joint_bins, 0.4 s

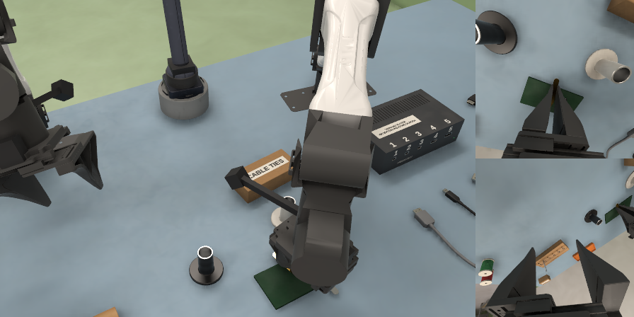R joints 7 -20 123 53 81 23, 294 -225 121, 38 21 -90, 18 94 30, 75. L joints 30 53 53 77 88 53, 423 39 16, -5 -1 -100, -38 92 1, 8. Camera 782 -158 594, -69 24 -69, 33 95 1

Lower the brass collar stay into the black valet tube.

128 128 128 128 128 128 255 128 128 128 129 129 128 78
